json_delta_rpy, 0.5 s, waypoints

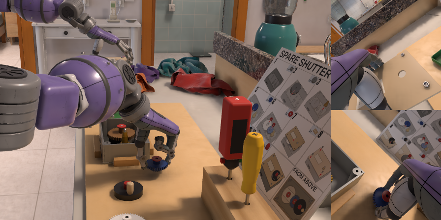R 562 -125 44, 0 0 -100, 96 26 0, 27, tips 15 17 124, 15 73 125, 6 45 63, -10 43 55. L 500 430 132, 11 -4 -99, -99 0 -11, 96, tips 15 16 120, 21 -112 120, 4 -113 121, -12 -112 119. Base. Camera 414 -905 445, 19 92 -33, 98 -19 3

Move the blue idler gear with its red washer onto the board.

{"right": {"position": {"x": 0.0, "y": 0.0, "z": -14.2}, "rotation": {"roll": 0.0, "pitch": -0.2, "yaw": -0.1}, "grip": 0.12, "thumb": {"thumb_x": 0.7, "thumb_y": 8.7, "thumb_z": -1.2}, "index": {"index_x": 0.5, "index_y": -7.6, "index_z": -1.1}, "middle": {"middle_x": 0.0, "middle_y": 0.1, "middle_z": 0.0}, "ring": {"ring_x": 0.0, "ring_y": -0.4, "ring_z": 0.2}}, "left": {"position": {"x": -0.1, "y": -0.1, "z": 0.4}, "thumb": {"thumb_x": -1.5, "thumb_y": -8.6, "thumb_z": 2.0}, "index": {"index_x": -0.1, "index_y": 10.8, "index_z": 3.6}, "middle": {"middle_x": -0.2, "middle_y": 3.0, "middle_z": 0.4}, "ring": {"ring_x": -0.1, "ring_y": 6.5, "ring_z": 1.9}}, "base": {"forward": -0.2, "left": 0.0, "turn_left": 0.0}}
